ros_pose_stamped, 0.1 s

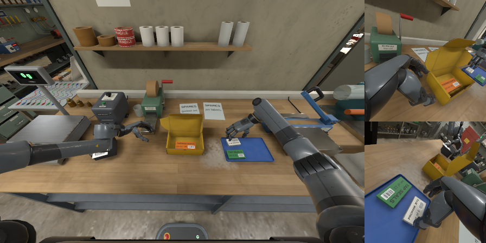R 585 -335 931, 0 0 -100, -12 99 0, 72, tips 17 3 124, 28 92 125, 6 92 125, -17 91 121. L 559 186 992, -19 -77 -62, -97 24 -1, 58, tips 16 -9 124, 27 -84 125, 6 -84 124, -16 -84 121. Base. Head 0 46. Camera 130 0 1536, 70 0 -72, 0 -100 0
right_pose: {position: {x: 0.5849, y: -0.3346, z: 0.9310}, orientation: {x: 0.060, y: -0.998, z: 0.001, w: 0.001}}
right_gripper: {position: 0.0724}
right_thumb: {thumb_x: 0.0170, thumb_y: 0.0026, thumb_z: 0.1238}
right_index: {index_x: 0.0277, index_y: 0.0916, index_z: 0.1246}
right_middle: {middle_x: 0.0056, middle_y: 0.0915, middle_z: 0.1248}
right_ring: {ring_x: -0.0166, ring_y: 0.0915, ring_z: 0.1209}
left_pose: {position: {x: 0.5587, y: 0.1861, z: 0.9916}, orientation: {x: 0.551, y: -0.710, z: 0.273, w: 0.343}}
left_gripper: {position: 0.0582}
left_thumb: {thumb_x: 0.0163, thumb_y: -0.0092, thumb_z: 0.1236}
left_index: {index_x: 0.0269, index_y: -0.0835, index_z: 0.1247}
left_middle: {middle_x: 0.0056, middle_y: -0.0842, middle_z: 0.1241}
left_ring: {ring_x: -0.0159, ring_y: -0.0839, ring_z: 0.1209}
base: {forward: 0.0000, left: 0.0000, turn_left: 0.000}
head: {pan: 0.001, tilt: 0.800}

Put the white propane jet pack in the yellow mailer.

right_pose: {position: {x: 0.5841, y: -0.3346, z: 0.9008}, orientation: {x: 0.062, y: -0.998, z: 0.001, w: -0.001}}
right_gripper: {position: 0.0939}
right_thumb: {thumb_x: 0.0171, thumb_y: -0.0088, thumb_z: 0.1237}
right_index: {index_x: 0.0282, index_y: 0.1022, index_z: 0.1255}
right_middle: {middle_x: 0.0056, middle_y: 0.1023, middle_z: 0.1247}
right_ring: {ring_x: -0.0172, ring_y: 0.1013, ring_z: 0.1208}
left_pose: {position: {x: 0.5591, y: 0.1861, z: 0.9915}, orientation: {x: 0.551, y: -0.710, z: 0.273, w: 0.343}}
left_gripper: {position: 0.0577}
left_thumb: {thumb_x: 0.0164, thumb_y: -0.0093, thumb_z: 0.1237}
left_index: {index_x: 0.0273, index_y: -0.0835, index_z: 0.1246}
left_middle: {middle_x: 0.0056, middle_y: -0.0843, middle_z: 0.1241}
left_ring: {ring_x: -0.0158, ring_y: -0.0845, ring_z: 0.1207}
